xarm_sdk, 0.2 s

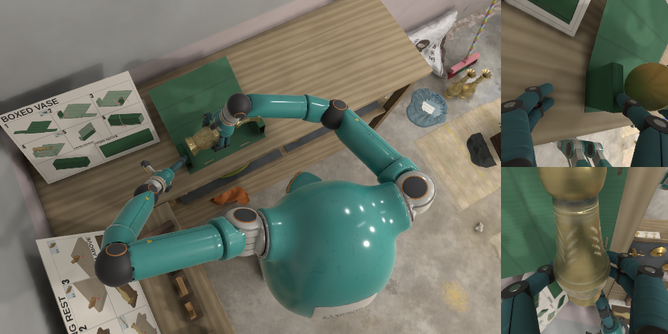R 413 272 115, 4 41 -91, -94 -30 -17, 63, tips 0 -44 145, 12 36 146, -12 36 146. L 348 423 66, 58 -29 -77, 25 -83 50, 93, tips 0 57 145, 12 -54 147, -12 -54 146. Base. Camera -94 275 1325, 29 -9 -95, -21 -98 3
right.set_servo_cartesian([413.2, 271.9, 115.0, -169.2, 22.0, -68.5])
right.set_gripper_position(424)
right.move_thumb(0.0, -43.7, 145.4)
right.move_index(11.5, 36.2, 146.4)
right.move_middle(-11.5, 36.4, 146.3)
left.set_servo_cartesian([347.6, 423.4, 65.5, 146.9, -24.0, 31.5])
left.set_gripper_position(629)
left.move_thumb(0.0, 56.6, 145.1)
left.move_index(11.5, -53.8, 146.9)
left.move_middle(-11.5, -53.8, 146.5)
base.move(0.0, 0.0, 0.0)

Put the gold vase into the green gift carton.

right.set_servo_cartesian([411.1, 278.0, 105.8, -168.7, 23.2, -68.3])
right.set_gripper_position(324)
right.move_thumb(0.0, -11.4, 137.6)
right.move_index(11.5, 9.1, 139.4)
right.move_middle(-11.5, 8.4, 139.3)
left.set_servo_cartesian([347.3, 423.6, 64.8, 147.1, -24.0, 31.2])
left.set_gripper_position(609)
left.move_thumb(0.0, 53.9, 145.6)
left.move_index(11.5, -53.8, 147.0)
left.move_middle(-11.5, -53.8, 146.4)
base.move(0.1, 0.0, 0.0)
